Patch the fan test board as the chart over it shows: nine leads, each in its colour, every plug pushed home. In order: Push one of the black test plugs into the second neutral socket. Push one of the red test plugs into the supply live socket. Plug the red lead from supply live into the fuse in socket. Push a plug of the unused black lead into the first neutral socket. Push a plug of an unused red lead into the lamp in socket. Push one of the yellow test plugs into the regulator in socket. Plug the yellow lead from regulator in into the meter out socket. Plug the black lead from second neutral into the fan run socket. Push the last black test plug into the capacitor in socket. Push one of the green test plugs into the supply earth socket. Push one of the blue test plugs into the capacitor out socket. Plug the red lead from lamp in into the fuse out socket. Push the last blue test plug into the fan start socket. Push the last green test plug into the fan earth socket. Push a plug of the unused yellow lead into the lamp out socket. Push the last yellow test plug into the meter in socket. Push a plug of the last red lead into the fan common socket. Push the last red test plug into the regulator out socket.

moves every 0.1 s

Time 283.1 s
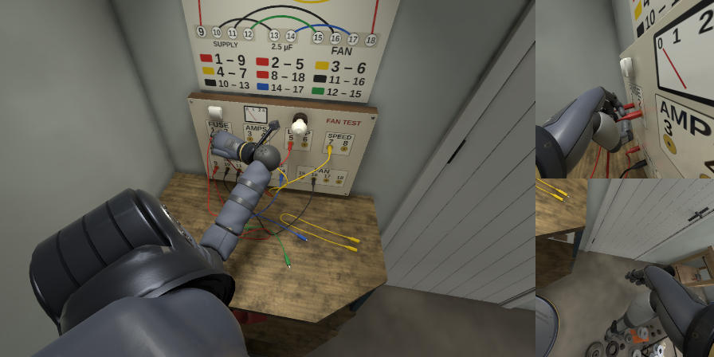C545 R587642243493599487569514571096t515488623i521606624m504606625r487607622l472604602e534635181 L461622408466569564583554485000t518465606i519442608m506456574r490460566l479461559e461630306 E549546

Lt500498500i500505500
Lt501500500i500499500
L501500502t501495497i502507496m500500499r500500499l500500499
L502500504t502487492i503514491m500500497r500500497l500500497
L503499506t502486492i503515491
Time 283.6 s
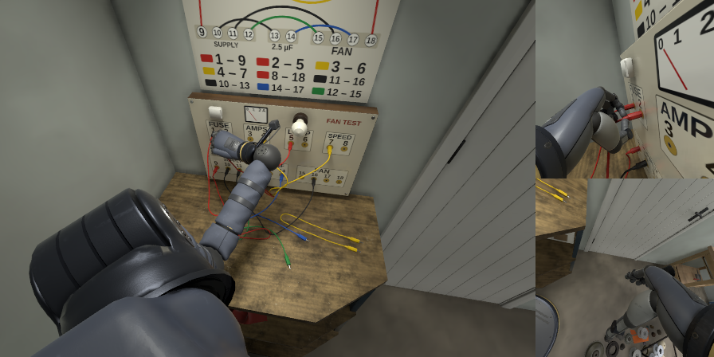C545 R587642243493599487569514571096t515488623i521606624m504606625r487607622l472604602e534635181 L461622408466569564583554485000t518462605i519446607m506456572r490460564l479461558e461630307 E549546

L504500509t502486491i503516490m500500497r500500497l501500497
L504500511t502484490i504517489m500500497r500500497l501499498
L505499514t502483490m500500497l501499498
L507500517m500500497r500500497l500500498
L508500520m500500497r500500497l500500498
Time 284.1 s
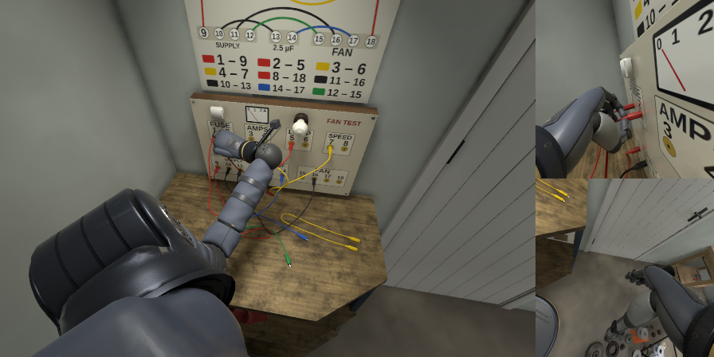C545 R587642244494599487569514571096t515488623i521606624m504606625r487607622l472604602e534636183 L462622410465569563583554486000t517462605i519446607m506456568r491460561l479460555e463629310 E549546

R502501504 L508500521
L508499522i504518489m500500497r499499498l500499498
hold
Lm500500497r499499498
hold
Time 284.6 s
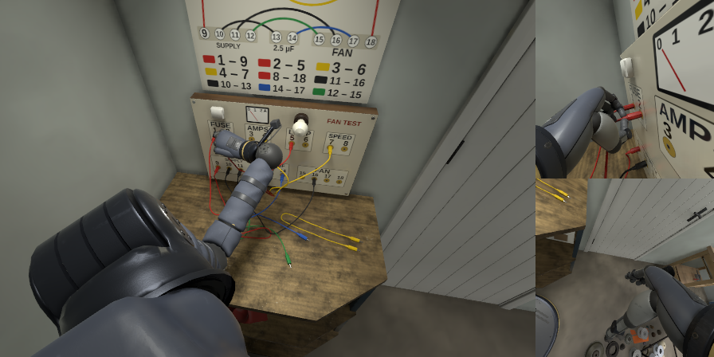C545 R587642244494599488569513572096t515488623i521606624m504606625r487607622l472604602e535636183 L462622411465569563583554487000t517462605i519446607m507456564r490459557l479459552e464629311 E549546

Lm500499498r500499499l500499499
L508500520
L505500511t502488493i502512493m500500502r500500501l500500501e497498504
L501499501499500500500t501499499i500501498m500501506r500501503l501502505
R502502506 L501495491t500506502i499493500m500501510r500501508
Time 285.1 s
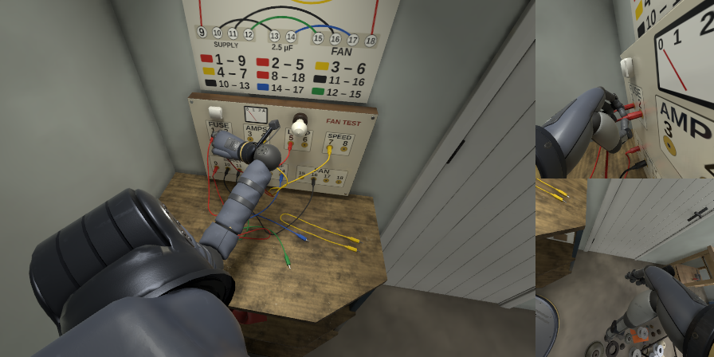C545 R587642243494599487569514571096t515488623i521606624m504606625r487607622l472604602e534635181 L461622408466569564583554486000t518462606i519445608m507456565r490459558l478459553e461630308 E549546

L503491481t500508502i499492500m500501509l500501506
R500500499 L502489468t500507501i499492501m500500505
R499499498 L499489461t500503500i499497501m500500502r500500502l500500502
R499499500 L497492458m500500501r500500502l500500501
L500496457500501500500i500501500e488507469
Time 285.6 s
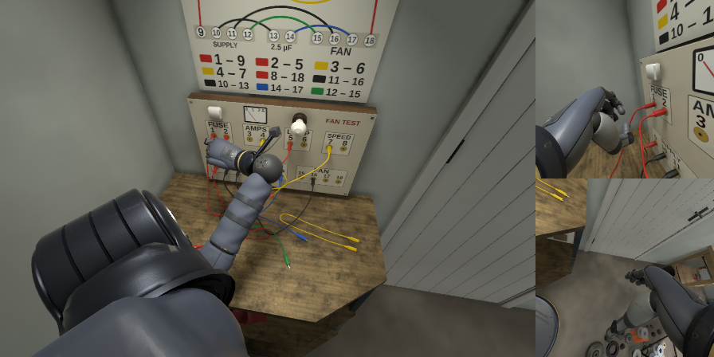C545 R587642243493599487569514571096t515488623i521606624m504606625r487607622l472604602e534635181 L461617390466569563583554486007t518469607i518437608m507457574r490460566l478461559e459633297 E549546

L508505460498511498500e470504466
L516512463496522495500l501500501e455499463
R500499498 L520517465495527493500e450494462
L522518468494528493500e450488465
L524519472494528494500e453484469
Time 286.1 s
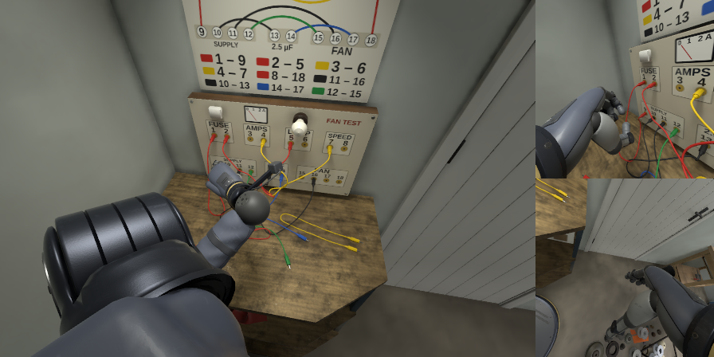C545 R587642243493599487569514571096t515488623i521606624m504606625r487607622l472604602e534635181 L472625371500576565574544449007t518469607i518437608m507457574r490460566l479461560e437631278 E549546

L525520476493528494500e457481474
L527522479492528495500e461480482
L529522482492528496500e463479493
L532523485492528496500e466479504
R500500500 L533523488492528497500e470480515
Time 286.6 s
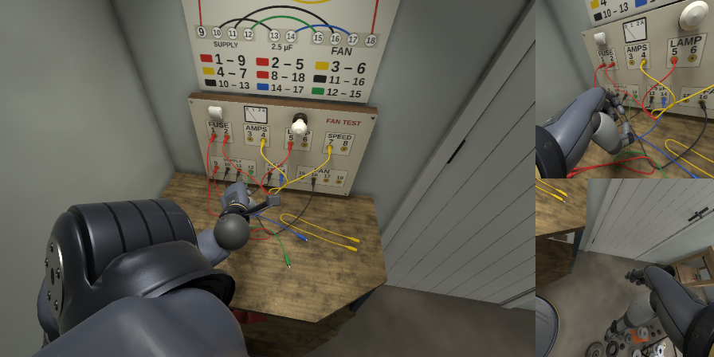C545 R587642243493599487569514571096t515488623i521606624m504606625r487607622l472604602e534635181 L489637360535583544541529413007t518469607i518437608m507457574r490460566l479461560e417621271 E549546

L534524490492529498500e474480526
L535525492491529499500e478481535
R500500500 L534526494491528500500e483480545
L533526496492528501500e488479553
L531529499492528502500e493477559
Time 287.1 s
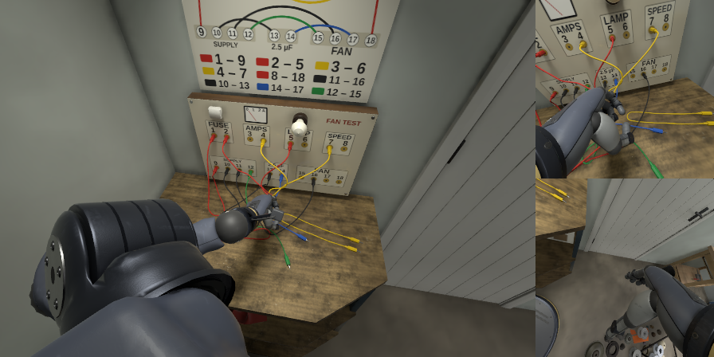C545 R587642243493599487569514571096t515488623i521606624m504606625r487607622l472604602e534635181 L507651353549587508491514401007t518469607i518437608m507457574r490460566l479461560e407611290 E549546

L529530503492528502500
L526532506493527503500
L523533508494525503500
L516534510495519503500
L510532511497514502500
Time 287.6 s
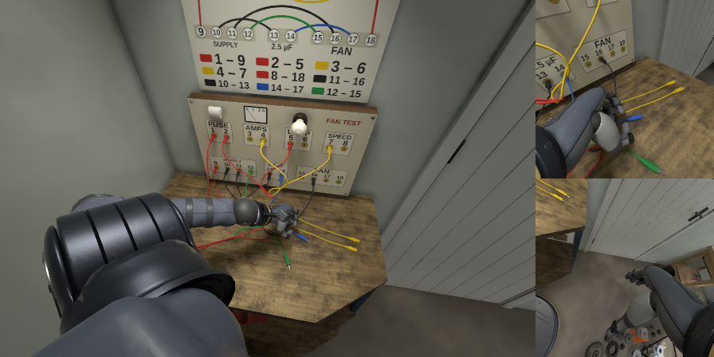C545 R587642243493599487569514571096t515488623i521606624m504606625r487607622l472604602e534635180 L518669354541588477450501413007t518469607i518437608m507457574r490460566l479461560e412600320 E549546

L505522508499508501500
L502510505500503501500
L500503502500501501500
L500500501
hold
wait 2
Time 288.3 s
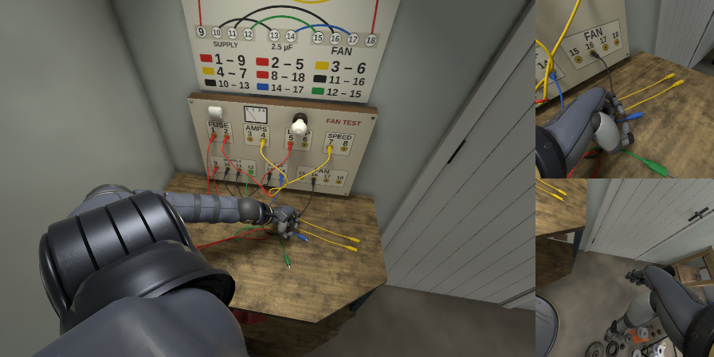C545 R587642243493599487569514571096t515488623i521606624m504606625r487607622l472604602e534635181 L519673356539588474446500416007t518469607i518437608m507457574r490460566l479461560e417599326 E549546

L510508500500501500500
L520516500
L520519500500501499500
L513518500
L505515500501501500500
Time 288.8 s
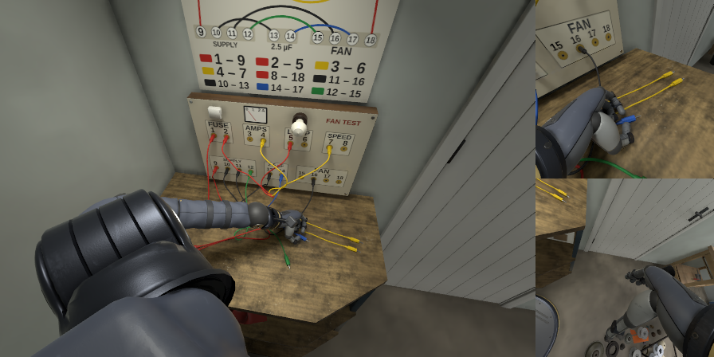C545 R587642243493599487569514571096t515488623i521606624m504606625r487607622l472604602e533635180 L526680355539588473444500417007t518469607i518437608m507457574r490460566l479461560e423606325 E549546

L501511500
L500506499
hold
hold
L499501499t500496500i501504500
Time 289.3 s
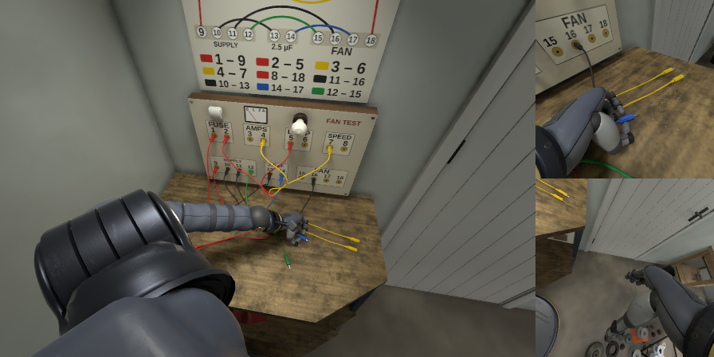C545 R587642243493599487569514571096t515488623i521606624m504606625r487607622l472604602e534635181 L527683356539588474444501417007t518469607i518438608m507457574r490460566l479461560e425607325 E549546

L499500499t500495500i501505500
hold
L499501499t500499500
Lt500499498i500503498m500500499r500500499l500500499
Lt500496497i501507497m500500497r500500497l500500497
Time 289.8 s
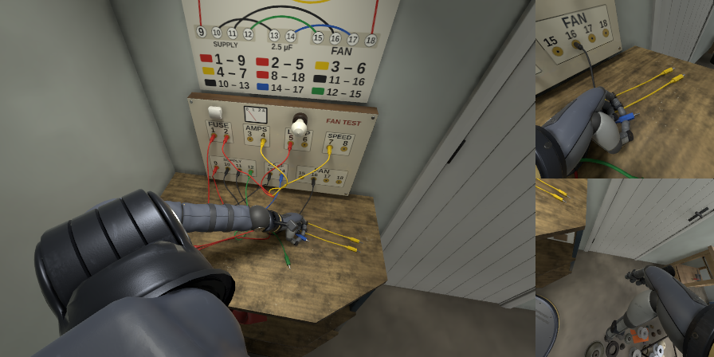C545 R587642243493599487569514571096t515488623i521606624m504606625r487607622l472604602e534635181 L527683355539588474444501417002t518466606i518441608m507457574r490460566l479461559e425607325 E549546

Lt501492495i502509495
L500499500m500500497r500500497
L500486500i501508496m500500497r500500497l501500498
L500471500m500500497l501499498
L500463500m500500497r500500497l501499498
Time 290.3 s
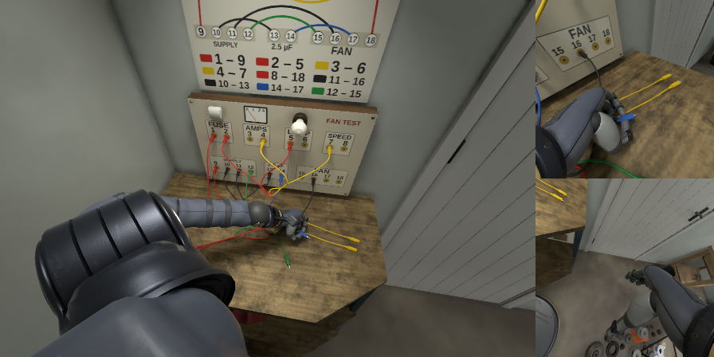C545 R587642243493599487569514571096t515488623i521606624m504606625r487607622l472604602e534635180 L526677355539588474444500417000t518465605i519443607m507457569r490460562l479460556e423604325 E549546

L500462499m500500497r500500497l500500498
L501464500499499500500e492481511
L502467501498497500500m500500497r500499497l500500498e495484510
L504471502497494501500e498491506
L505476503495490502500
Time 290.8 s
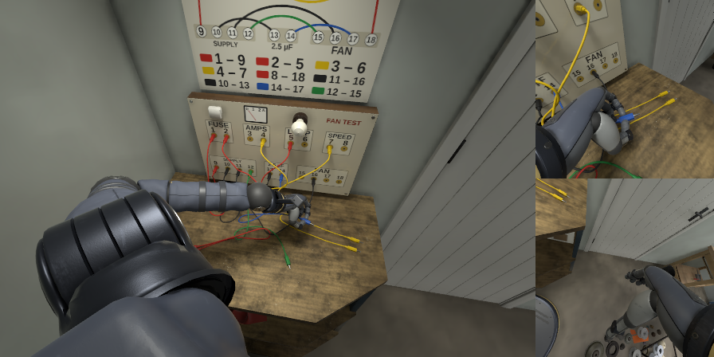C545 R587642243493599487569514571096t515488623i521606624m504606625r487607622l472604602e534635181 L527658356540588474450497414000t518465605i519443607m507457565r490459558l479460553e419596330 E549546

L507482504493486503500m500499498r500499498l500499498
L509487505491483503500
L511492505489479503500
L512497506488476503500m500499499r499498499
L513501506487474502500
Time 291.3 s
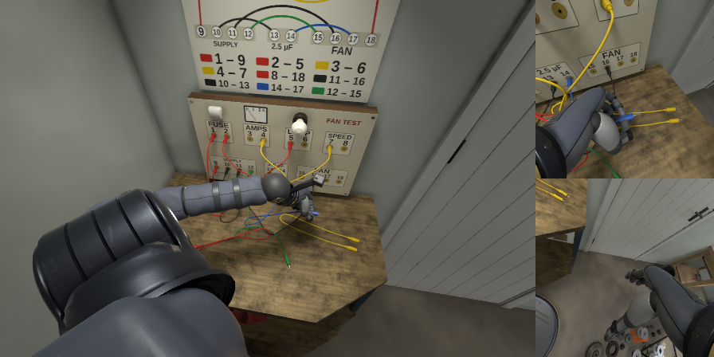C545 R587642243493599487569514571096t515488623i521606624m504606625r487607622l472604602e534635181 L533653359545585473485477404001t518465605i519443607m507455563r490458556l478459551e427605328 E549546

L514502506486474501500
L514503505486474500500
L514504505486473498500e529519493
L513505505487473497500e527517492
L513505506487474496500e526516490
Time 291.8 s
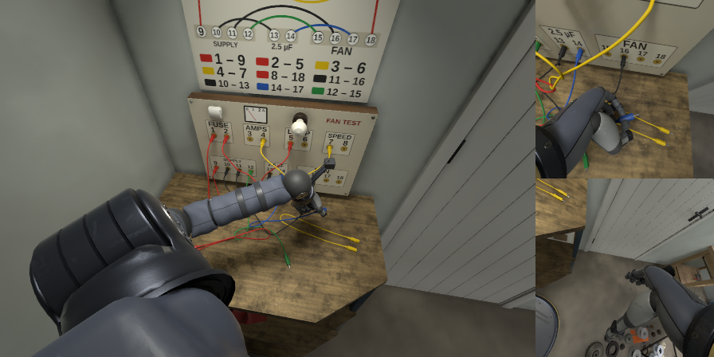C545 R587642243493599487569514571096t515488623i521606624m504606625r487607622l472604602e534635181 L541655362560577478529453417001t518465605i519443607m507455562r490457556l478459551e442617324 E549546

L512504506487474494500e525515489
L511503507488473493500e522514488
L509502509489473492500
L508502511490473491500
L507502512491473490500
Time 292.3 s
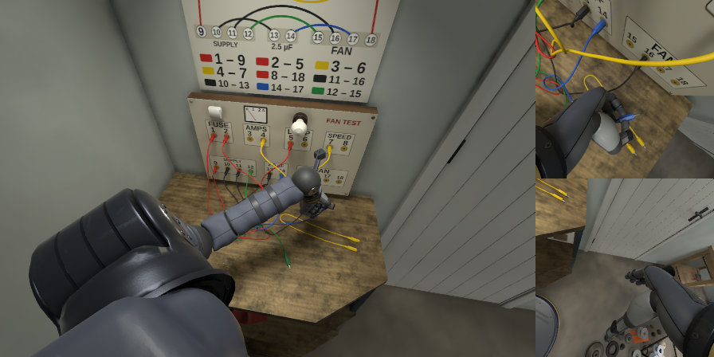C545 R587642243493599487569514571096t515488623i521606624m504606625r487607622l472604602e534635181 L547655367577563497554432451001t518465605i519443607m507455562r490457556l478459551e454624317 E549546

L507501513492474489500
L506500514493475489500
L506501515494477490500
L506503517495480491500e514503494
L505504519497484492500
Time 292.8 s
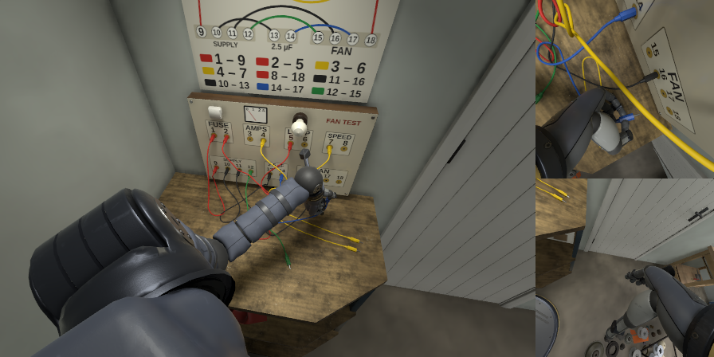C545 R587642243493599487569514571096t515488623i521606624m504606625r487607622l472604602e534635181 L550656376583550522554418481001t518465605i518443607m507455562r490457556l478459551e463628311 E549546

L504505520498487494500
L503505521498490496500
L503505522499495498500
L503505522500498499500
L501504516
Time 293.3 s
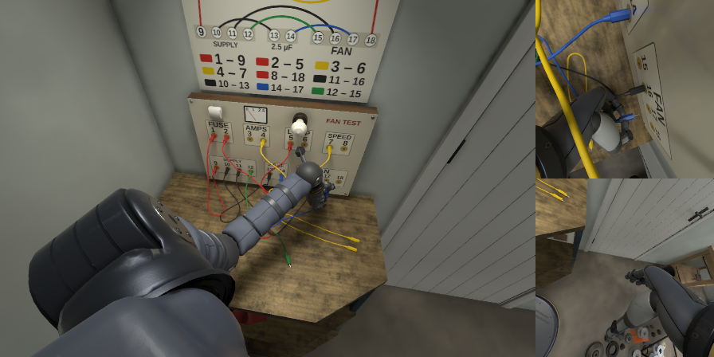C545 R587642243493599487569514571096t515488623i521606624m504606625r487607622l472604602e534635181 L552659388583545534550414491001t518465605i518443607m507455562r490457556l478459551e469627313 E549546

L500501507
hold
L501499500
hold
hold
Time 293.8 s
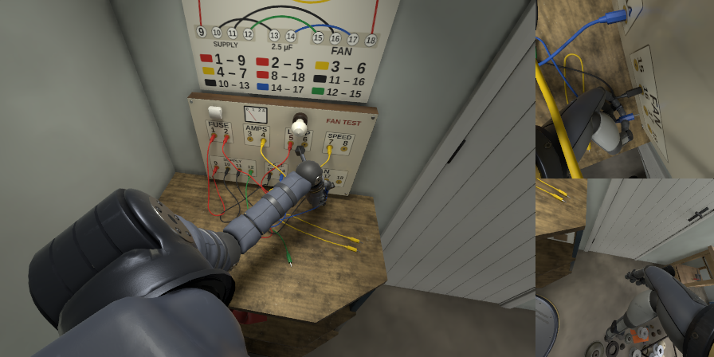C545 R587642243493599487569514571096t515488623i521606624m504606625r487607622l472604602e534635181 L552659389583545534550414491001t518465605i518443607m507455562r490457556l478459551e470626314 E549546

L499499505
L499498508t501488495i502512494m500500501
L499499508t501487494i502513493
L501499506i503513493
L501499505t501486493i502514492l500499500
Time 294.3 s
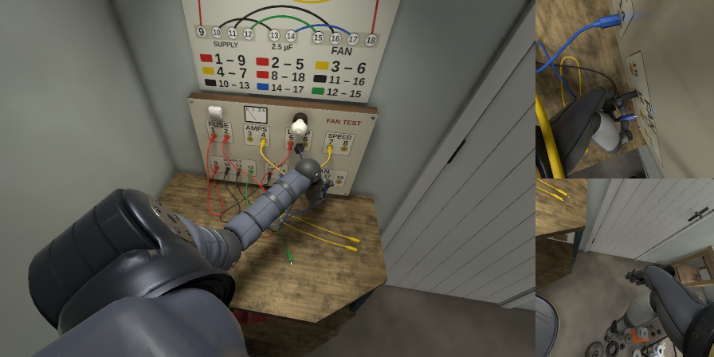C545 R587642243493599487569514571096t515488623i521606624m504606625r487607622l472604602e534635181 L552659392583545534550414492001t517465606i519443608m507455563r490457556l478459551e471626315 E549546

L502498505
Lm500500499
L501498503
L501498504
L501497505
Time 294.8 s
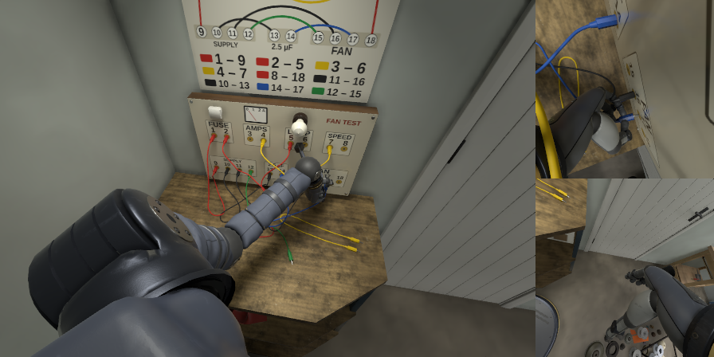C545 R587642243493599487569514571096t515488623i521606624m504606625r487607622l472604602e534635181 L552659393583545534550414492000t517464606i519443608m507455562r490457556l478458551e471625316 E549546

L502497505501499500500
L502497506502499500500
L502497506502499500500
hold
hold
hold
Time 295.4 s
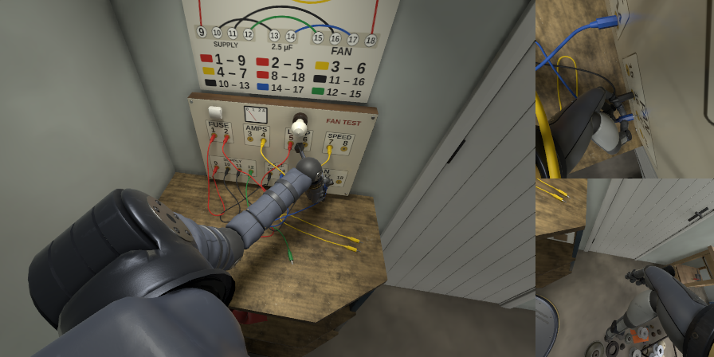C545 R587642243493599487569514571096t515488623i521606624m504606625r487607622l472604602e534635181 L552659394582545536551414492000t516464606i519442608m507455562r490457556l478458551e472625316 E549546

hold
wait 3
L502497508502499500500t504484491i503517490m500500501
L503497510502498500500t505478486i504522485
L503498511502497500500t505477485i505522484
L503498513503497500500
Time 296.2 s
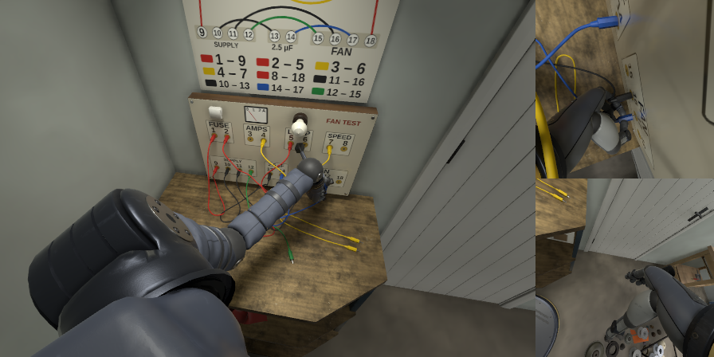C545 R587642243493599487569514571096t515488623i521606624m504606625r487607622l472604602e534635182 L553659396580544540551414492000t515464606i518442608m507455563r490457556l478458551e473625317 E549546

L503498516503497500500
L503498517503497499500
L503498517
L503498517502499500500
hold
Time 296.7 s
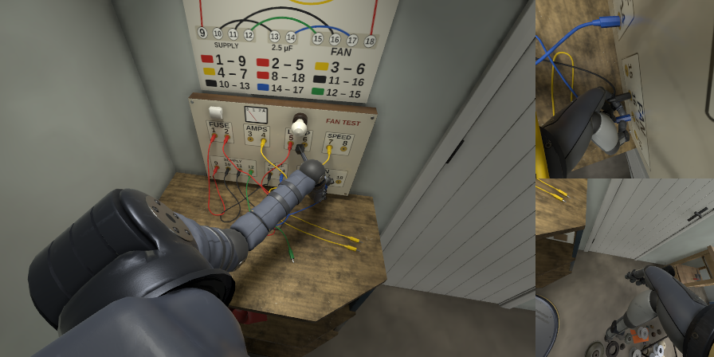C545 R587642244493599487569514571096t515488623i521606624m504606625r487607622l472604602e534635182 L553659398579543545551414492000t512463605i518442608m507455563r490457556l478458551e475625317 E549546

hold
hold
hold
L501499509t508480488i505521486r500500501l501501501
L501500502t506490495i502511493m500501504r500502503l501502503
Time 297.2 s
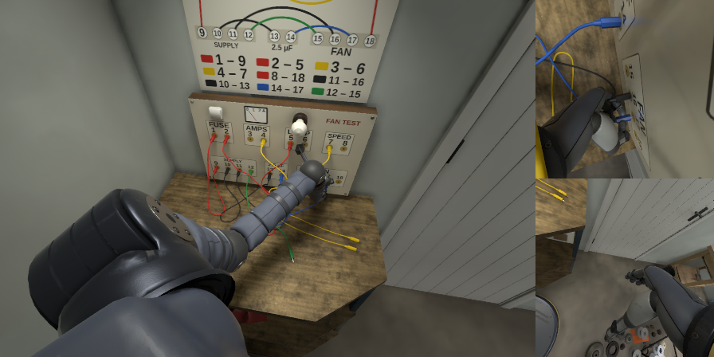C545 R587642243493599487569514571096t515488623i521606624m504606625r487607622l472604602e534635182 L553659397579542545551414492000t513463605i518442608m507455563r490457556l478458551e474625316 E549546

L500501497t505501500i500500498m500501508r500503508l501502506
L499501493t504505502i499495500m500500508r500502505l501502507
L499502488t503505502i499494500m500502505r500501504
L499503485t502505501m500501504r500500504e501507485
L499503488t501502500m499500502r500500504l500500502e503506486
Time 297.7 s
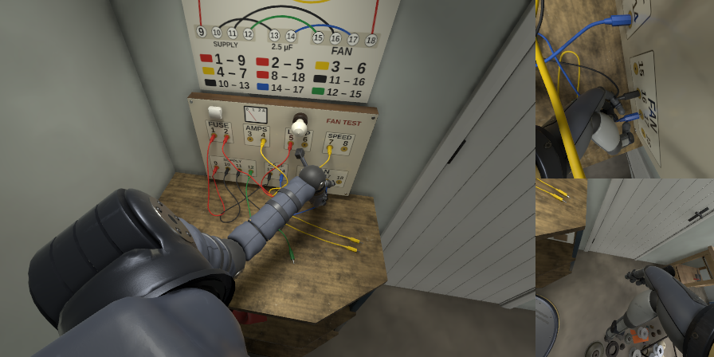C545 R587642243493599487569514571096t515488623i521606624m504606625r487607622l472604602e534635181 L552660391579542545551414491008t518470607i518437608m507457573r490460564l479461559e473628310 E549546

L499503494t500500499i500501500m499499502r500500505
Li500501500r500500505
Lm500500501
Lt500499500
hold
hold
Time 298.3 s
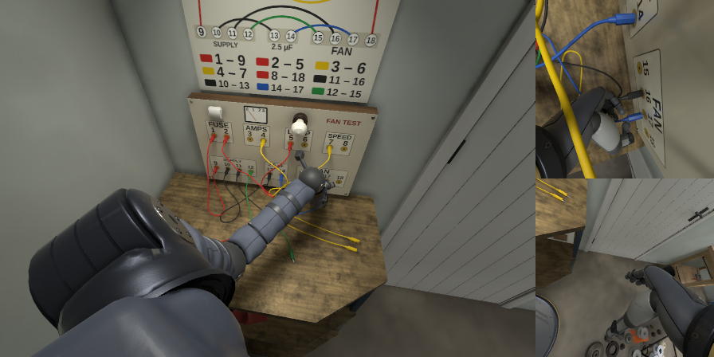C545 R587642243493599487569514571096t515488623i521606624m504606625r487607622l472604602e534635180 L552660390579542545551414491007t518469606i518437608m506457574r490460569l479461560e473629308 E549546

Lr501500500
hold
Lr501500499
Lr500499498
Lt500496500i501505500
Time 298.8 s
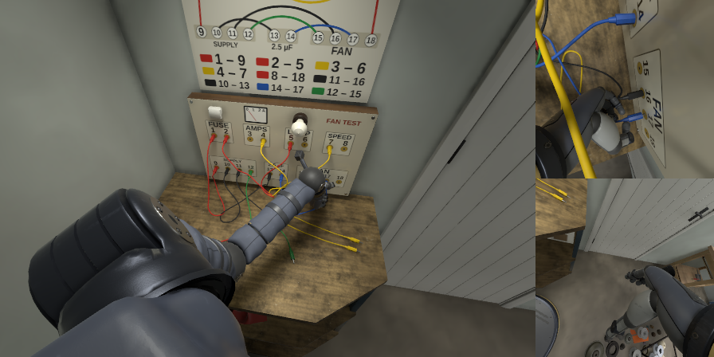C545 R587642243493599487569514571096t515488623i521606624m504606625r487607622l472604602e534635181 L552660390579542545551414491007t518468606i518437608m506457574r491460568l479461560e473629308 E549546

L500499499
L499498499t500496500i501505500r499500499
Lt500502500i500505500
Li500505500
Li500505500
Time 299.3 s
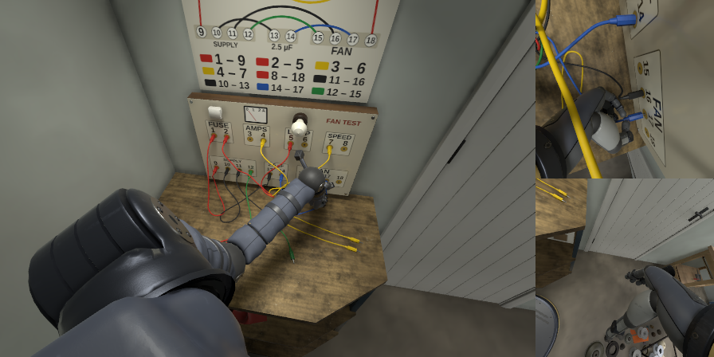C545 R587642243493599487569514571096t515488623i521606624m504606625r487607622l472604602e534635181 L552660390579542545551414491002t518467607i519444608m506457574r490460566l479461560e473629308 E549546

Li501505500
L501499501i501505499
L501497502t500498499i500502499
L501496504t500492497i501506496m500500498r500500498l500500498
L501496507t502485493i503512491m500500497r500500497
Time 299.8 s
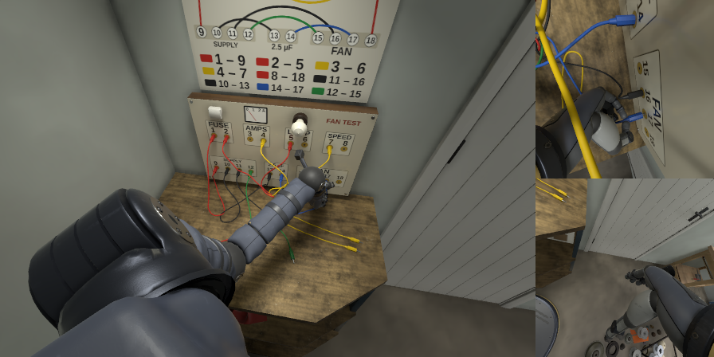C545 R587642243493599487569514571096t515488623i521606624m504606625r487607622l472604602e534635181 L552659390579542544551414491000t518466606i519447608m506457574r490460566l478461559e473628309 E549546

L501496509t502481489i504518487m500500497l501500497
L502496512t502482490m500500497r500500497
L501496515m500500497r500500497l501499497
L501496517m500500497
L502497517t502483490i504518487m500500497r500500497l500499498
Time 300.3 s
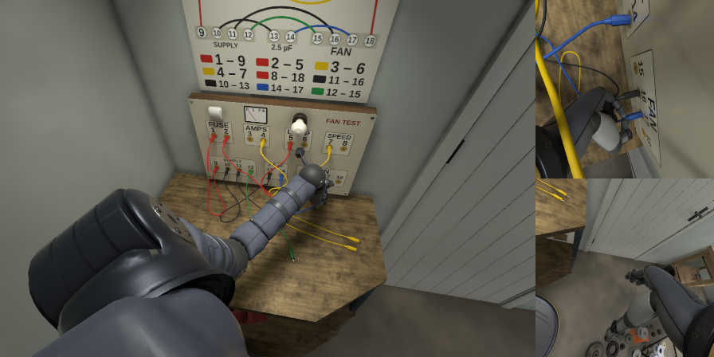C545 R587642243493599487569514571096t515488623i521606624m504606625r487607622l472604602e534635182 L552659393579543544551414492000t518463605i519448607m506456569r490460561l479460555e475628311 E549546

L502495518m500500497l500500498
L502495519i504518488m500500497r500499497l500500498
L502495520
Lm500500497r500499498l500499498
hold
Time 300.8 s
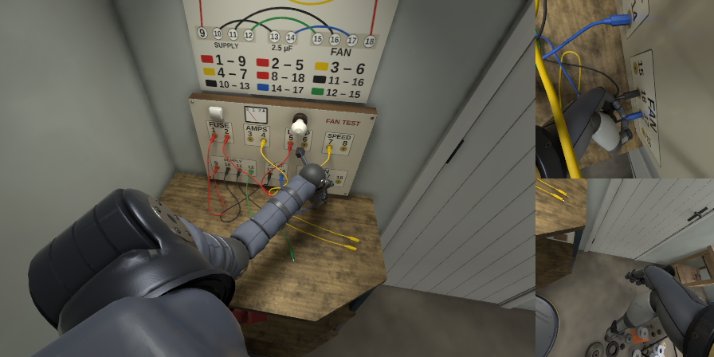C545 R587642244493599487569514571096t515488623i521606624m504606625r487607622l472604602e534635182 L552659394579543544551415492000t518463605i519447607m506456564r490459558l478459552e475627313 E549546

hold
L501498511501500500500t502484491i504517489m500499500r500499499
L500499501500501500500t501491495i502509494m500500503r500500502l500500501
L497497490t500501500i500496499m500500504r500501504l501502505
L494494479t500505502i499490500m500501509r500501508l500501504
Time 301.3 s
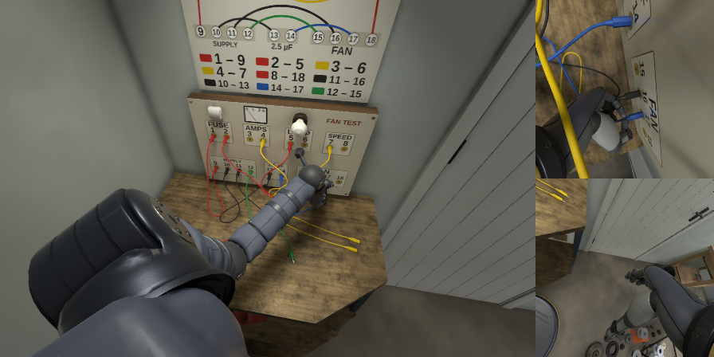C545 R587642243493599486569514571096t515488623i521606624m504606625r487607622l472604602e533635179 L551659389579543543551415492000t518463605i519446607m506456567r490460560l478460554e473628308 E549546

L491490466t499506502i498490500m500500507r500501508l501502507e485510481
L489487459t500505501i499492501r500500506e482510478
L490487457t500502500i500498501m500500502r500500504l501501503e482510475
L489487460500502501500m500500502e482508476
L488491469501511505500i500501500r500500499e477502491
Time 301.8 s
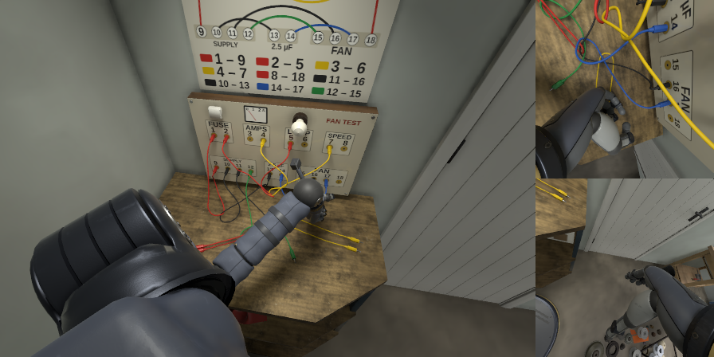C545 R587642243493599487569514571096t515488623i521606624m504606625r487607622l472604602e534635181 L545652369580544541552415490007t518469607i518437608m506457574r490460568l479461560e465633297 E549546

L488496479502522509500
L487498484504528511500
L488498485505529511500
L489498485505529510500
L490498486505529509500e472487520
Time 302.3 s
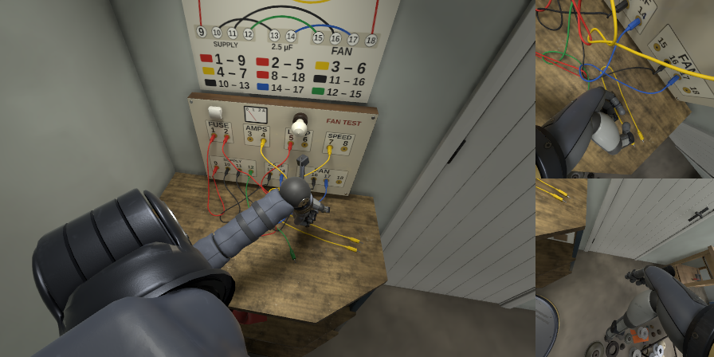C545 R587642243493599487569514571096t515488623i521606624m504606625r487607622l472604602e534635180 L540652360582557508555427459007t518469607i518438608m506457574r490460566l479461560e450630304 E549546

L489498486506528509500e472486520
L489497486507528508500e474485518
L490499486508529507500e475484516
L490499487508529506500
L489500489509529505500
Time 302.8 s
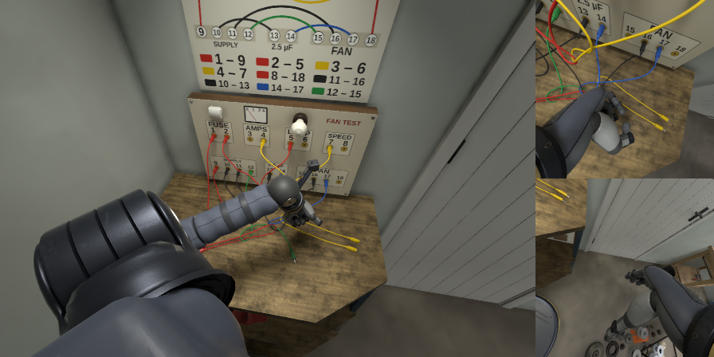C545 R587642243493599487569514571096t515488623i521606624m504606625r487607622l472604602e534635181 L533651350566570474530443424007t518469607i518438608m506457574r490460566l479461560e436622313 E549546

L488501490509529504500
L487501492509529503500
L486502493510529501500
L486503494510528500500
L486503494510528499500
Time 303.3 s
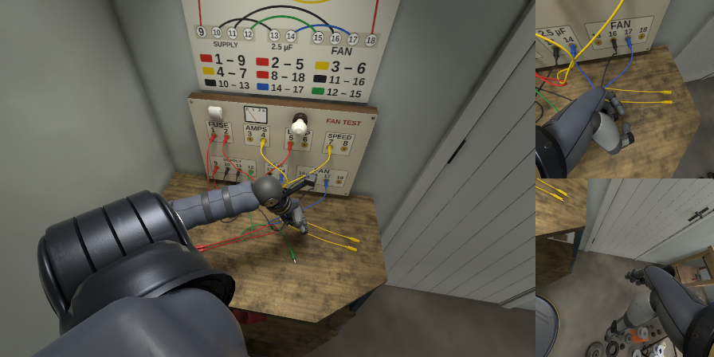C545 R587642243493599487569514571096t515488623i521606624m504606625r487607622l472604602e534635181 L525653346545579458486459410007t518469607i518438608m506457574r490460566l479461560e423610319 E549546

L486504495510529498500e478471513
L486505496510529498500
L487507498509529497500
L489509498508529495500
L491510499507529494500
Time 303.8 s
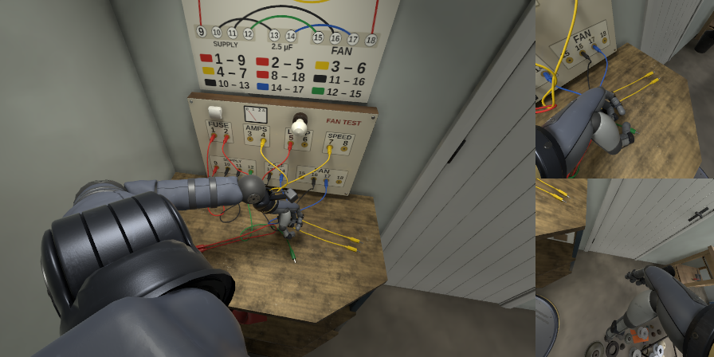C545 R587642243493599487569514571096t515488623i521606624m504606625r487607622l472604602e534635181 L518657344526584452438476425007t518469607i518438608m506457574r490460566l479461560e414596326 E549546

L492511501507529494500
L493513503507528493500
L494514503507528492500
L494516503506528492500
L495518502505526492500
